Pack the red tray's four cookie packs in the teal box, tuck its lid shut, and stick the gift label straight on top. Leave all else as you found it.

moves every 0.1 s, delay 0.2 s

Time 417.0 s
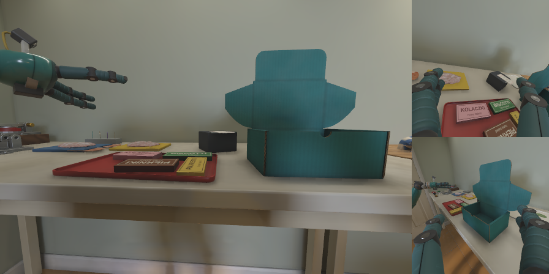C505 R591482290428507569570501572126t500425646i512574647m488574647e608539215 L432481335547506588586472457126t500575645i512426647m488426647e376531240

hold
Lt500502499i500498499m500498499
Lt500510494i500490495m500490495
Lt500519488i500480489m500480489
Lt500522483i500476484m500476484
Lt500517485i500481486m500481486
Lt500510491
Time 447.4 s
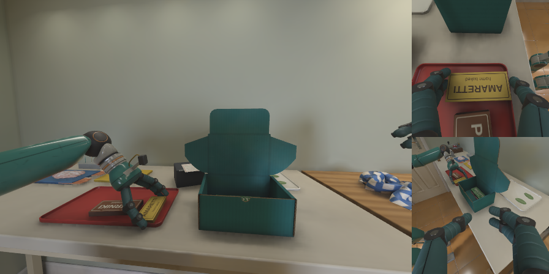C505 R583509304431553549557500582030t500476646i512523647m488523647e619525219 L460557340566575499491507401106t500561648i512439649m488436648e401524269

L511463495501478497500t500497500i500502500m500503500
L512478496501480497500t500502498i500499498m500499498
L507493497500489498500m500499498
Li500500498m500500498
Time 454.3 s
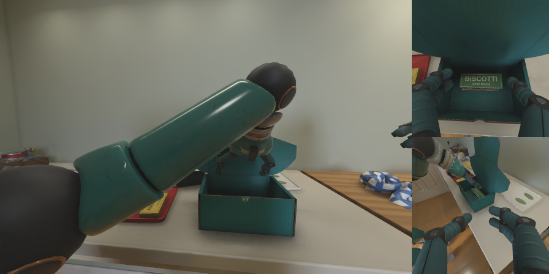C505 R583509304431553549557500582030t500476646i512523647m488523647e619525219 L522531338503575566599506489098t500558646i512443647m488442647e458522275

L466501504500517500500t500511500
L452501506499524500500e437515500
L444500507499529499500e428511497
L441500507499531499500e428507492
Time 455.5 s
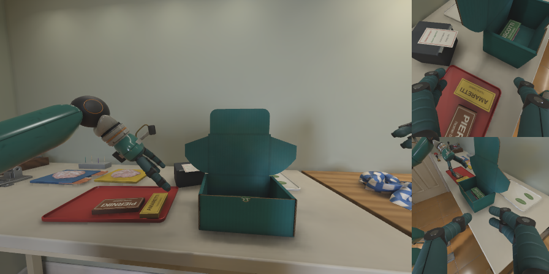C505 R583509304431553549557500582030t500476646i512523647m488523647e619525219 L462539345559576527535506407123t500570646i512430647m488430647e399526267

L473509503501516500500
L487505502501508501500
hold
hold
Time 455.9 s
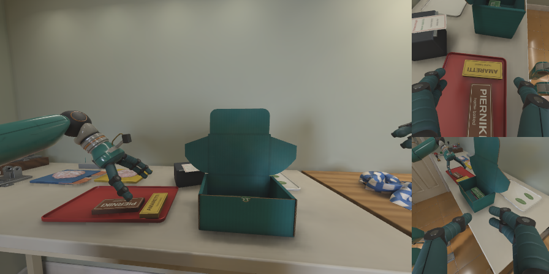C505 R583509304431553549557500582030t500476646i512523647m488523647e619525219 L446545347566575508505506400123t500570646i512430647m488430647e396519269

hold
hold
L512508500500501500500
L523516501500502500500
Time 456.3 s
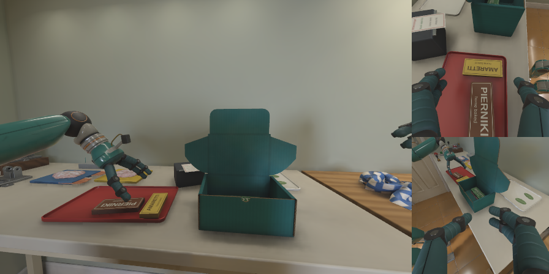C505 R583509304431553549557500582030t500476646i512523647m488523647e619525219 L445545347565575508505506400123t500570646i512430647m488430647e396518270

L527520502500502500500
L524520502500502500500
L518520502
L512517502
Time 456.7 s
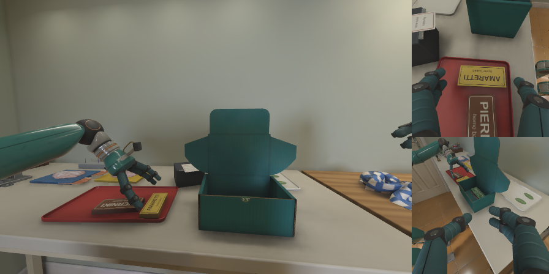C505 R583509304431553549557500582030t500476646i512523647m488523647e619525219 L455552347566575506502506400123t500570646i512430647m488430647e401521271

L506511504
L502504507
L500502508
L499503507
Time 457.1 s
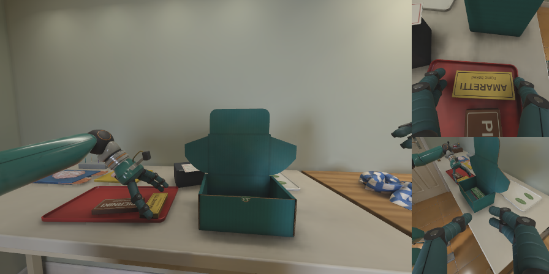C505 R583509304431553549557500582030t500476646i512523647m488523647e619525219 L459558349566575506501506400123t500571646i512430647m488430647e406523272

L499506504
L499508502
L499508501t500495501
Lt500494502
